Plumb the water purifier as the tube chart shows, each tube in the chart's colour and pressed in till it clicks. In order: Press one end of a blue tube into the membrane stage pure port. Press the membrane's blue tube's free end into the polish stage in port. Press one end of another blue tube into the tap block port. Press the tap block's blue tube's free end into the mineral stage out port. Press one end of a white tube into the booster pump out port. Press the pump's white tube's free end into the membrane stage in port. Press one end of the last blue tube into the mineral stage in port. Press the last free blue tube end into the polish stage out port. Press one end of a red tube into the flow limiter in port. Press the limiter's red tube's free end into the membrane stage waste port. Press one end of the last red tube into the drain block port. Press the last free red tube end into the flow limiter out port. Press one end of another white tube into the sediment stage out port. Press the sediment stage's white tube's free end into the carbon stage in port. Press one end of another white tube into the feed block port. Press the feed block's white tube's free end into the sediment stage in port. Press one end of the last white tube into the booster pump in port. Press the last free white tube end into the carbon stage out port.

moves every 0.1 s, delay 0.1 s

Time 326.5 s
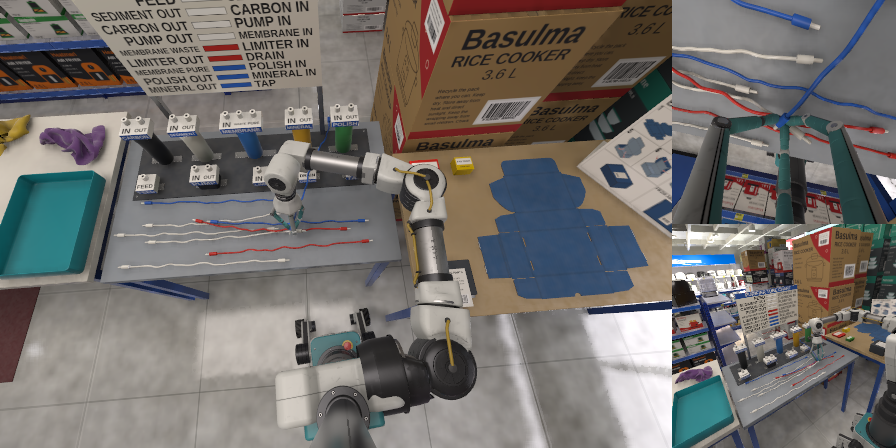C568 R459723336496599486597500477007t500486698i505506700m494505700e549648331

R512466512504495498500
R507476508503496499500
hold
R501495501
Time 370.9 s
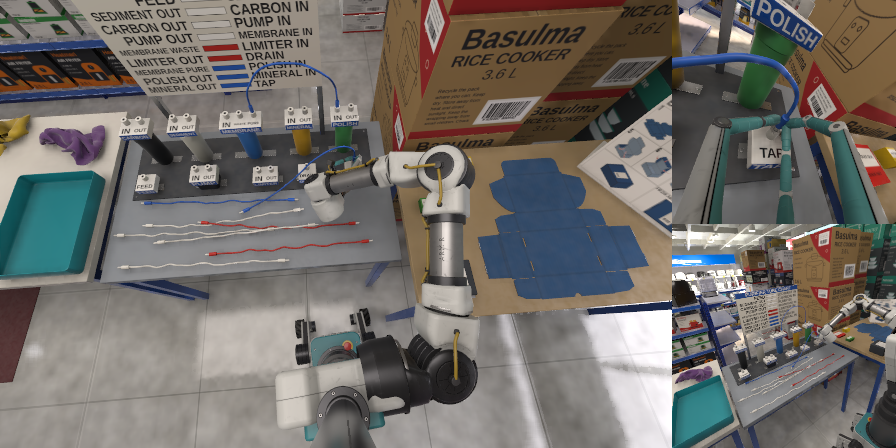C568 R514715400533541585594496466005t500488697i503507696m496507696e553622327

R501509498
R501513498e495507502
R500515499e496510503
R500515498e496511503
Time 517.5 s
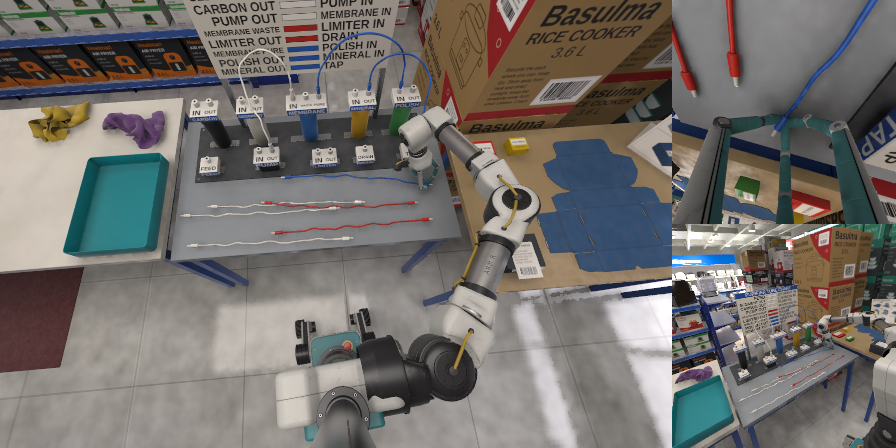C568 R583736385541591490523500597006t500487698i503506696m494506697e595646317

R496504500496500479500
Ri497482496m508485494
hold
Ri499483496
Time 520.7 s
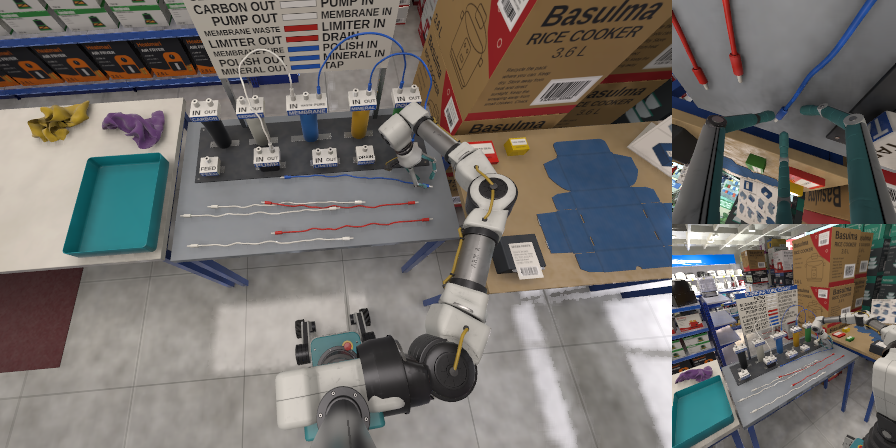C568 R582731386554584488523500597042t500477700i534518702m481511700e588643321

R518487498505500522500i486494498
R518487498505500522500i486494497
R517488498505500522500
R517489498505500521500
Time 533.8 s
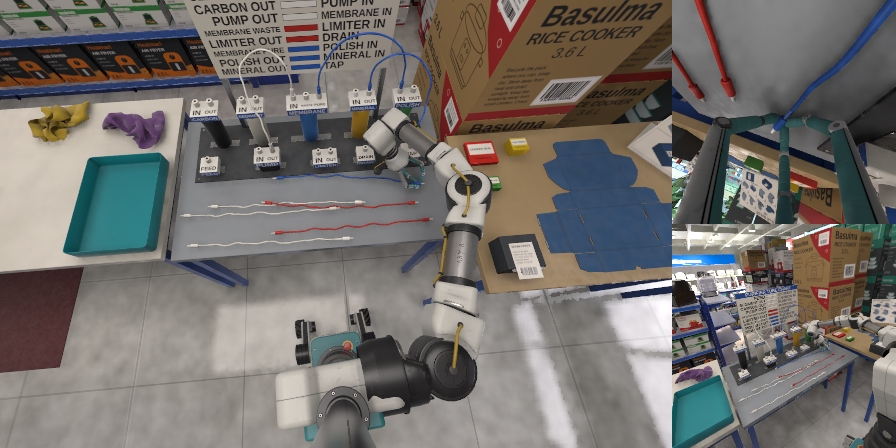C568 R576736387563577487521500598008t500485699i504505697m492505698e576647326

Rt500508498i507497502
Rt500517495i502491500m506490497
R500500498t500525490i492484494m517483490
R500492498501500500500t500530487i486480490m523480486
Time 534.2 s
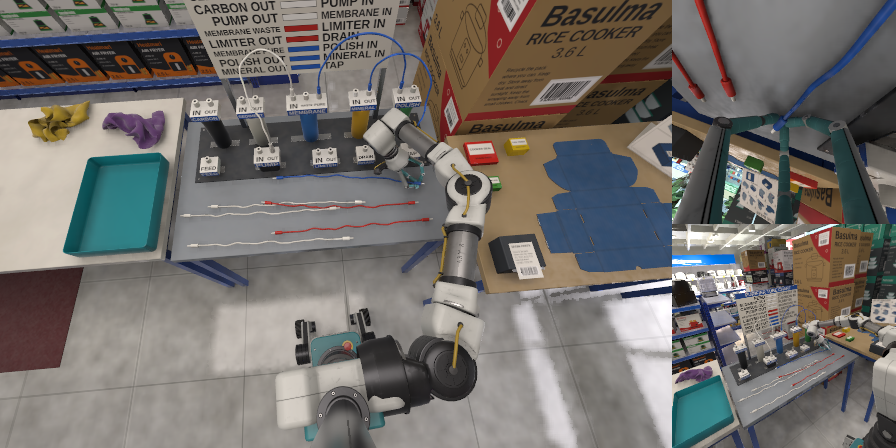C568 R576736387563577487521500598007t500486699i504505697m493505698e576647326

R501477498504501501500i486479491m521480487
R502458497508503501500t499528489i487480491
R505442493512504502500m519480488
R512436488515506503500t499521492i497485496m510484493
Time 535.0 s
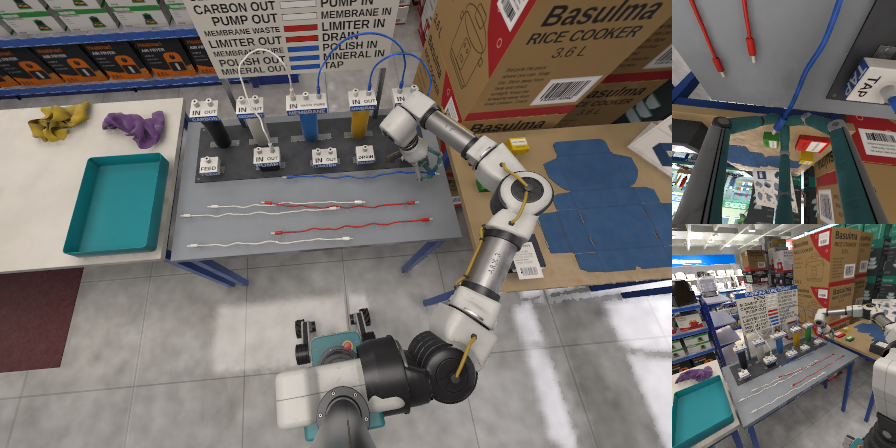C568 R582710382558582501530478593005t500485699i505503697m495505697e594632316

Rm506484495
R499498499
hold
R501495497501501500500t499521492i498487497
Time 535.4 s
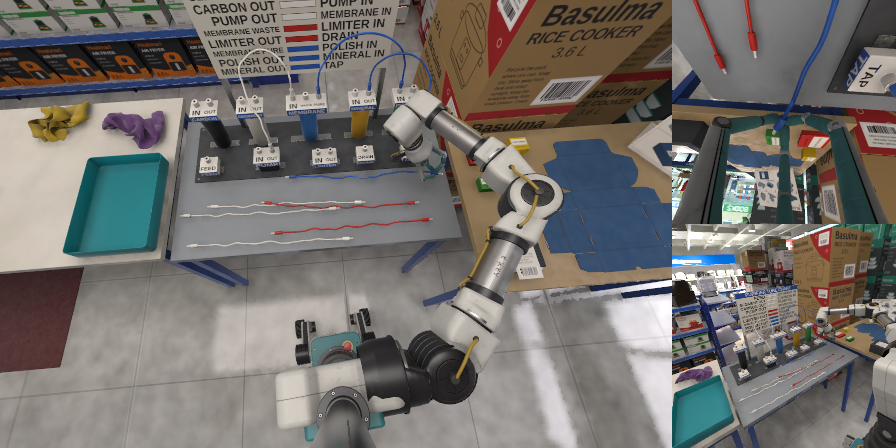C568 R582708381558582501531477592005t500486699i505503697m495504697e597630313

R510480490506503502500i498488497m505485496
R522463482513505504500t499520493i499488497m504485496
R530449474518506506500i499489497m504486496
R534444471519507507500
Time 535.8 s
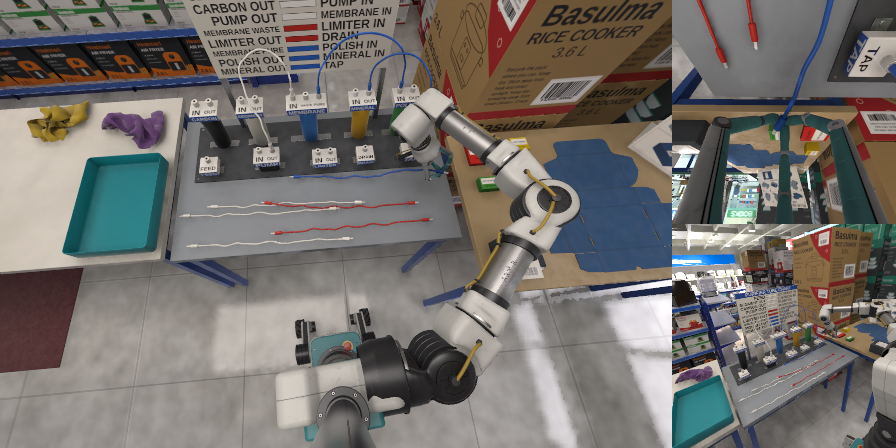C569 R587701378556583506535470589006t500485699i506503697m495504697e603628309

R534443472519508507500e548493447
R534443472519509508500e545498445
R534443471519509508500
R534443471519508508500i499489498m503487497
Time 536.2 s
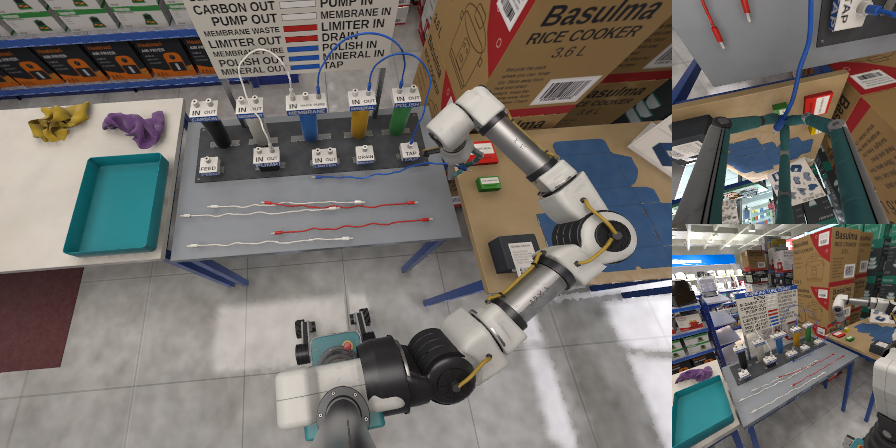C568 R597683371549584521545455577006t500485699i506503697m495505697e620625291

R534443472519508509500
R533444473518508509500
R528447477519509510500
R521454485519509510500
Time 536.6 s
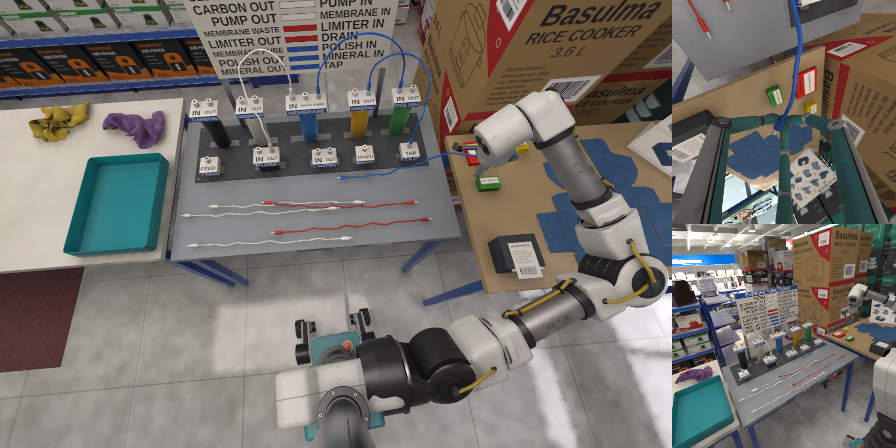C568 R608664363543583535557445561006t500485699i506503698m495505697e631630274

R508465498519509511500
R494476512519508512500
R478489528518508512500
R467499539518507512500
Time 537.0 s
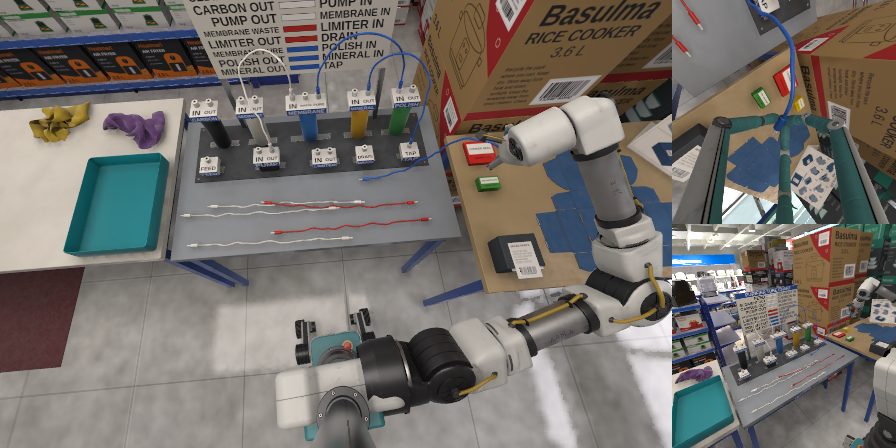C568 R610653364536579549570442542006t500485699i506503698m495505697e634633267

R459507546518507513500e492493517
R457510548518506513500t500522491i497488496m504486496e491492518
R456510549518506514500t500524491i495486495m506484495e489492521
R456511549517506514500t500525490i492484494m509482494e488494523
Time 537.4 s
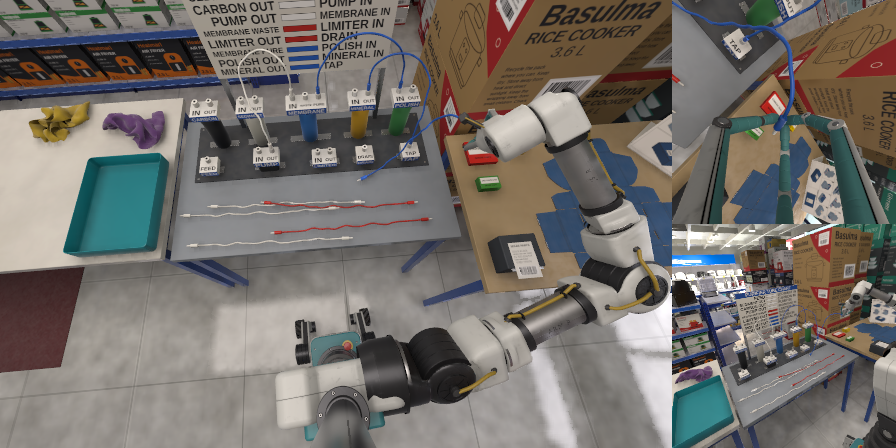C568 R597655380530573562580446524006t500486699i506503697m495505697e632631272

R455512549517505515500t500526490i492484494m510481493e486495525
R456512549517505515500m509481493
R456511549517505515500m508481493
R456511549517504515500
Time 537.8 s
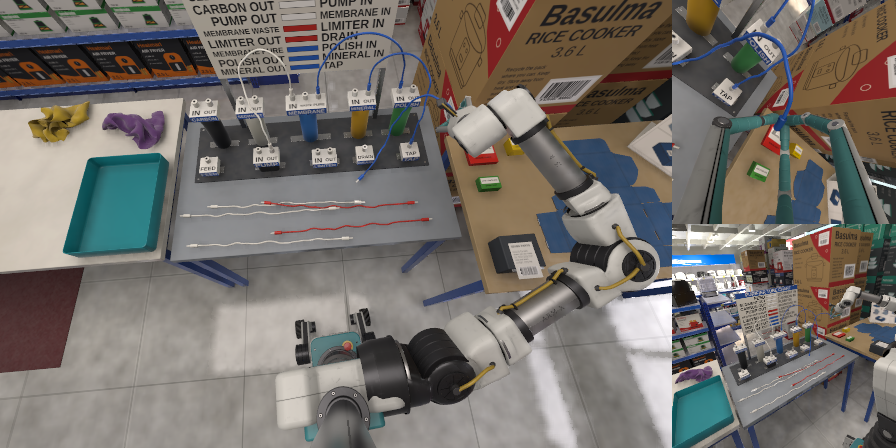C568 R583659398524564573590457509005t500486699i505503697m495504697e627627281

R457511551517504516500
R461511553516503516500t500526489i494484494
R468511557516503516500e478506531
R477512560515503516500e477509529
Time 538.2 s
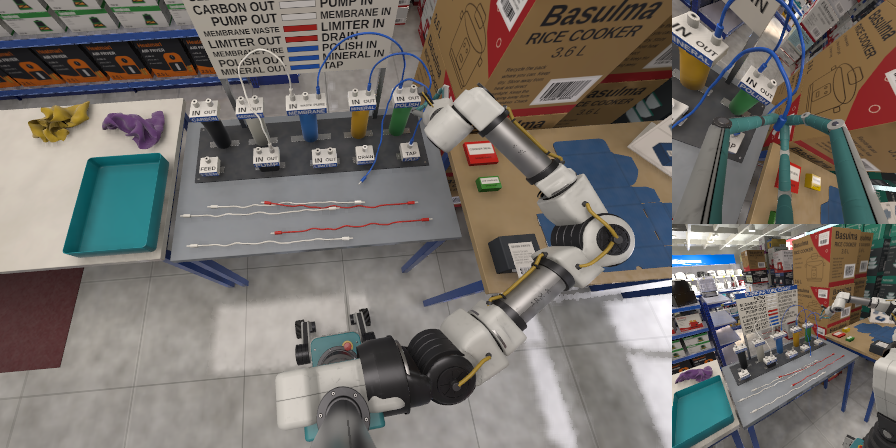C568 R569662416517554582596473498005t500485699i506503697m495504697e620627291

R488511563515502515500e478511527
R497510564514502514500i494484494m507481494e478513526
R503510562513501513500
R505511556511501512500
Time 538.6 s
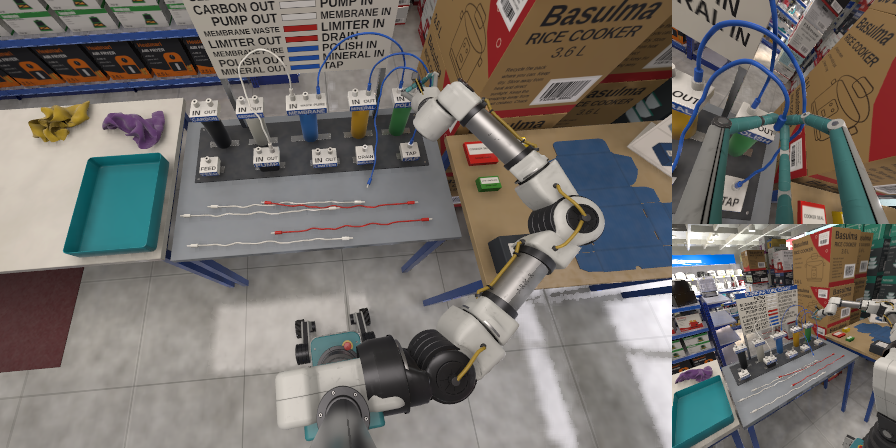C568 R565666438512543590599490491005t500485699i506502697m495504697e612630301

R504513539508501508500t500524491i480489489m519488490
R503514521
R501509506
Rt500516495i489492495m510490495
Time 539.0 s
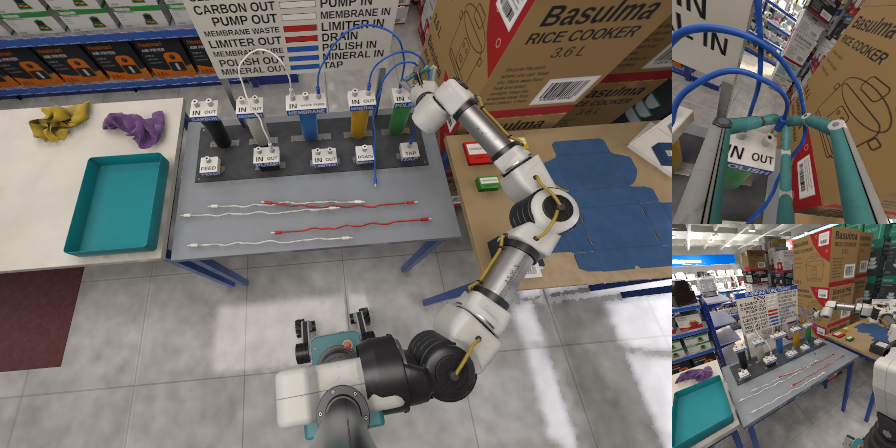C568 R566671451509537593600500490004t500487698i505504697m497506696e607635308

hold
hold
Rt500511497i486493494m513492495
Rt500513496i483492493m515490493
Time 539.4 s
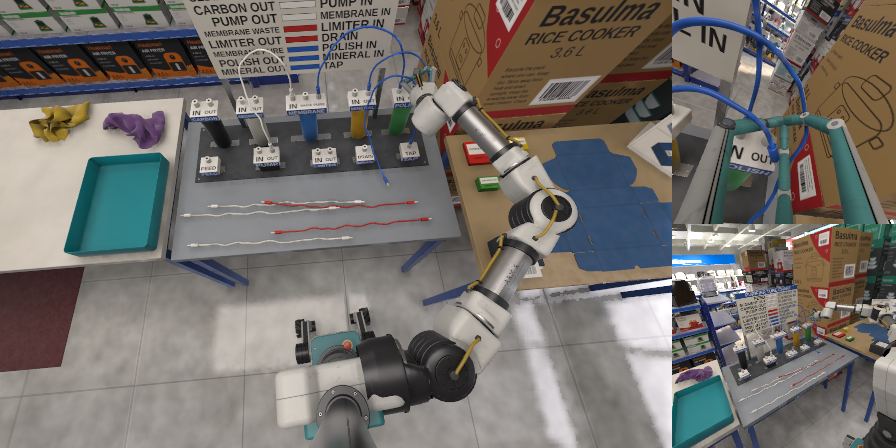C568 R566671452509536593600500490000t500494696i505501696m496503696e606636308

Rt500516494i479489490m519488490
Rt500517493i478489489m520487489
Rm520487490
hold
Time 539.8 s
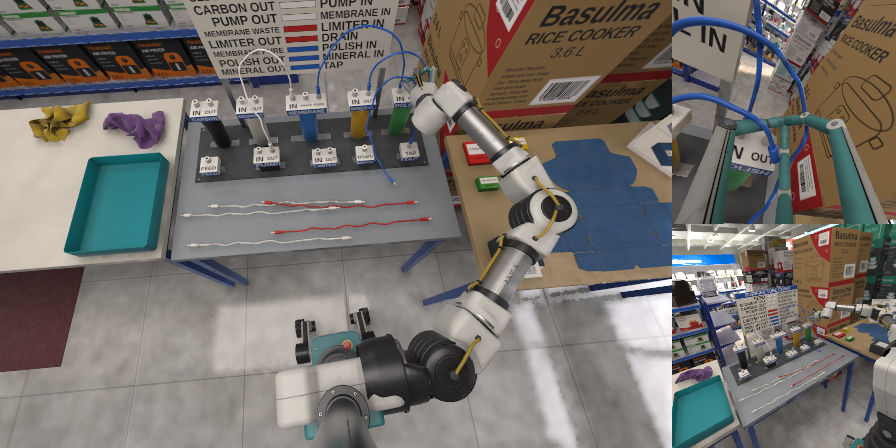C568 R566672452509536593600500490000t500495697i505501697m497503696e607636308

hold
hold
hold
hold
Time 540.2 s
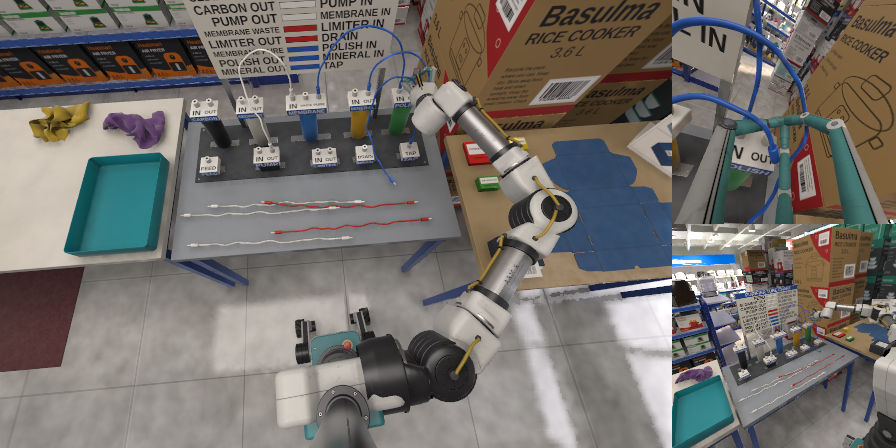C568 R566672452509536593599500490000t500495697i505501697m497503697e607636308

hold
hold
hold
hold
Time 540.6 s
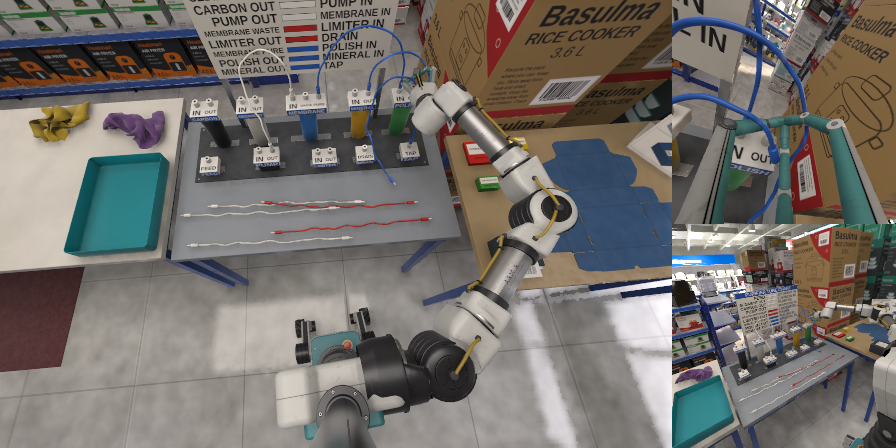C568 R566671452509536593599500490000t500495697i505501697m497503697e607636308

hold
hold
hold
hold
hold
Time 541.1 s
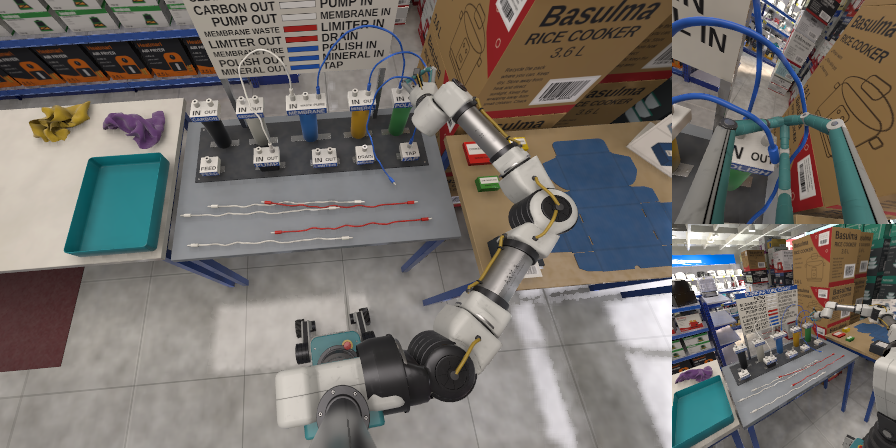C568 R566671452509536593600500490000t500495697i505501697m497503697e607636308

hold
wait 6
R498494487499500500500
R497489476497500500500
R498486472
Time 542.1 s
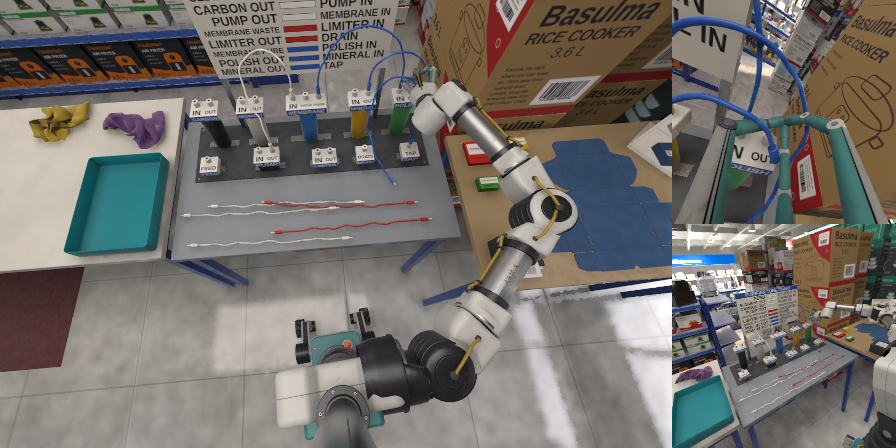C568 R566671451509536593600500490000t500495697i505501697m497503697e607636307

R498489479
R499495490499500500500
hold
hold
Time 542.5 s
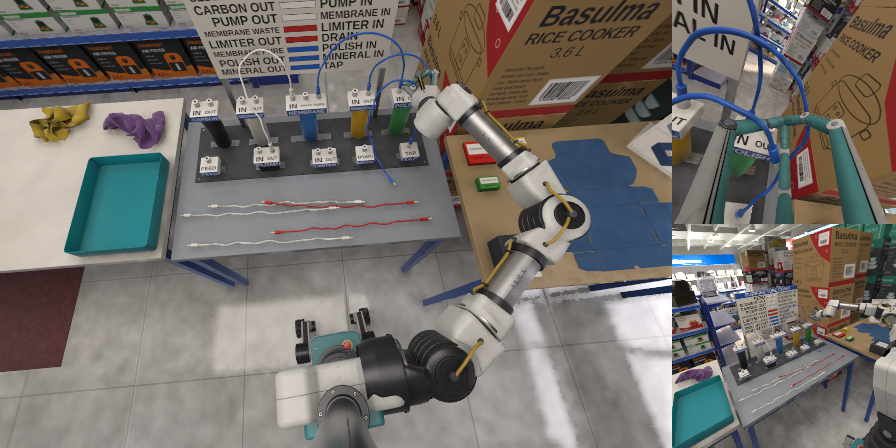C568 R566668444509538592600500490000t500495697i505501697m497503697e611634304

hold
Rt500515494i480490491m518488491
Rt500509497i487494495m511493495
R499498498t500510497i486493495m512492495
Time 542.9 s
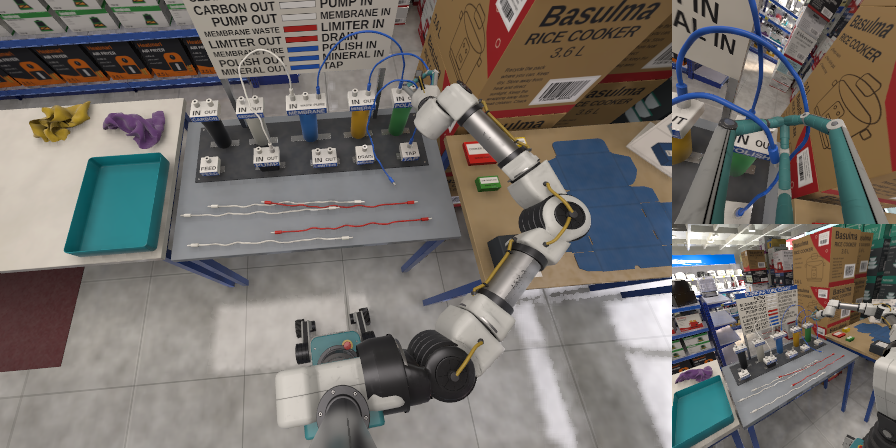C568 R566669444509539592600500490000t500495697i505501697m497503697e611634304

R498494489499500500500i486493494
R497490478498500500500i486493494m512492495
R497485468496500500500t500495502i503503502m494501503
R497482463496500500500t500494503m493502503
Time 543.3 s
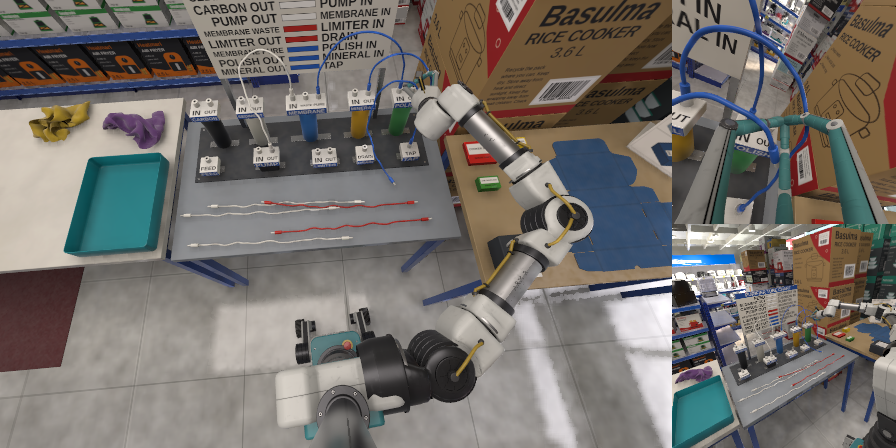C568 R565668441509540591600500490000t500495697i505502698m497503697e612634303

R496481462495500501500m495501502
R496480462494500501500t500497501
R495478462493501501500m501500499
R495476463492502501500m501500500
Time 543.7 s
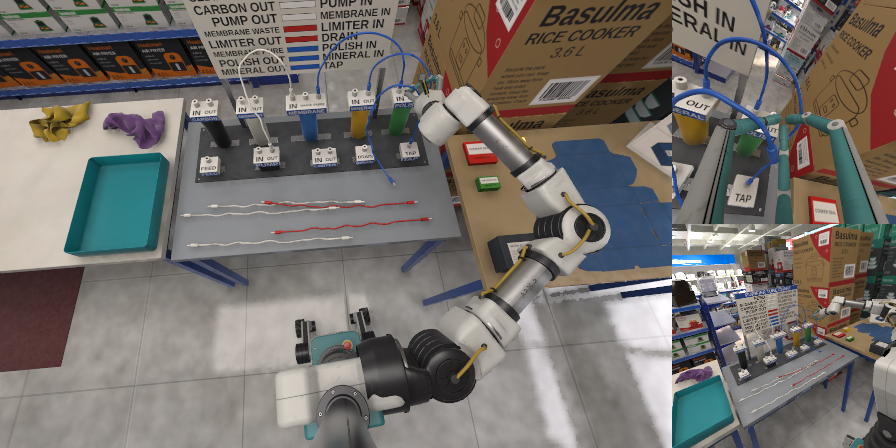C568 R565662430509544589599500490007t500489700i508504699m491505700e617632297

R494474465491503502500t500501500e503487492
R494472467490504502500e499484496
R494470467489505502500t500502500m500499500e496483499
R494470468489505502500t500502499e494483501
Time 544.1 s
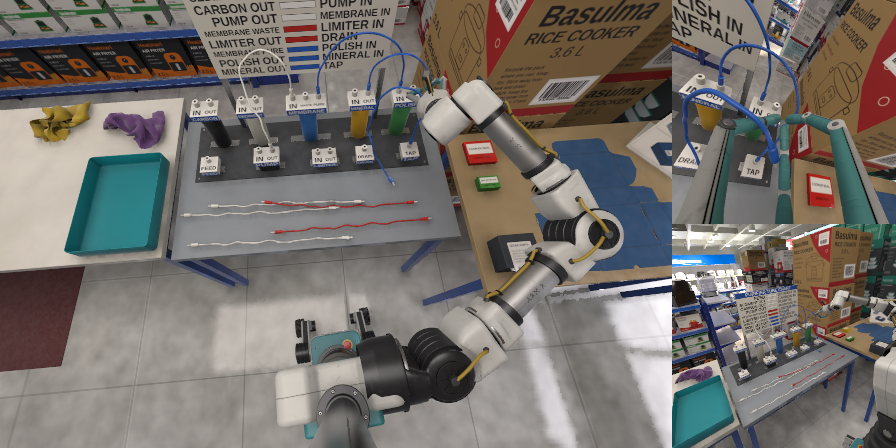C568 R563655418510552584599501487007t500489700i508505699m492505700e618628295

R494469469489506502500e492481502
R494468469489506501500
R494471471489505501500
R495475475491505501500
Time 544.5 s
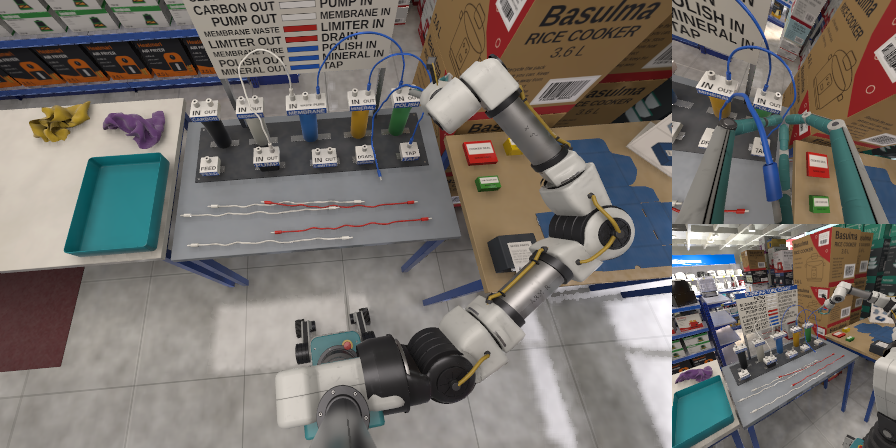C568 R562646407514563577598501481006t500491699i508505699m492505700e616621294

R497483483494503501500
R497490489497502500500
hold
R499498498
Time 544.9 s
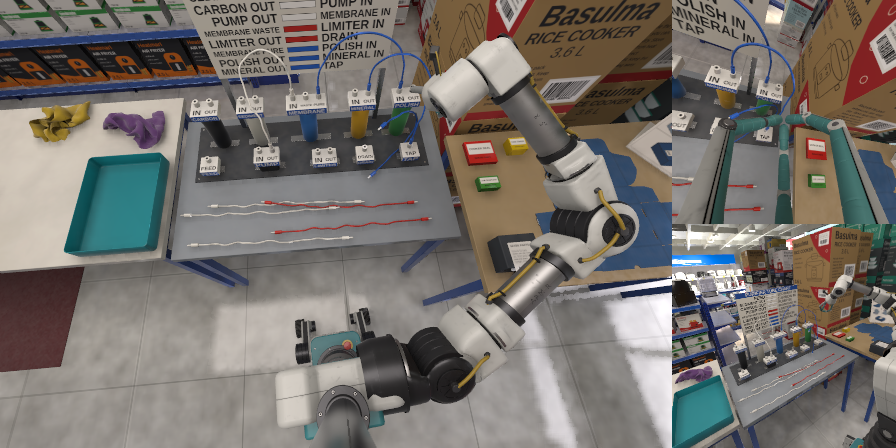C568 R561640401516569571597500477005t500491699i508505699m492505700e614617295

R499498499
hold
hold
hold
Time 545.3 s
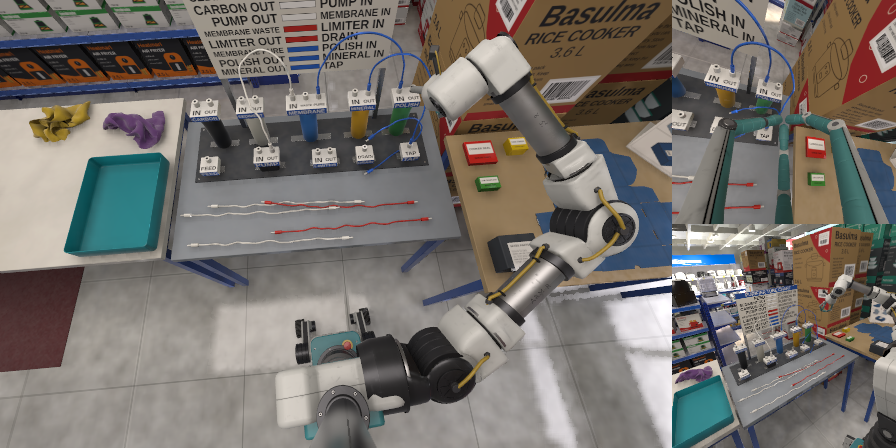C568 R561640401517569570597500477005t500491699i508505699m492505700e614617295

hold
hold
hold
hold
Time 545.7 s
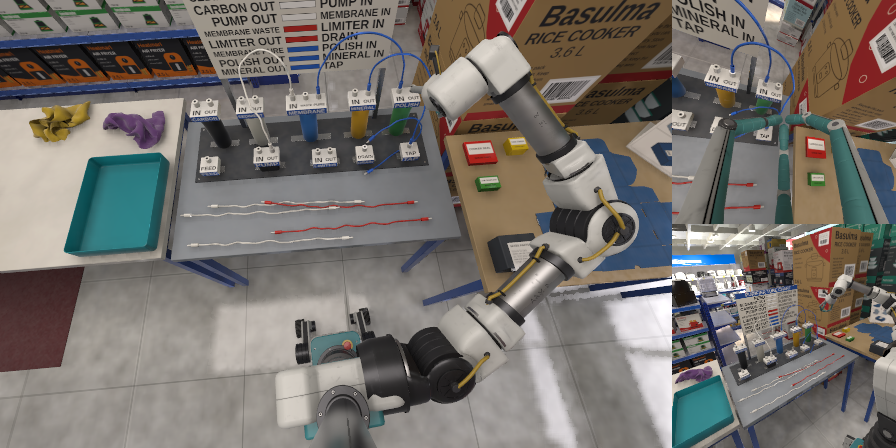C568 R561640401517569570597500477005t500491699i508505699m492505700e614617295

hold
hold
hold
hold
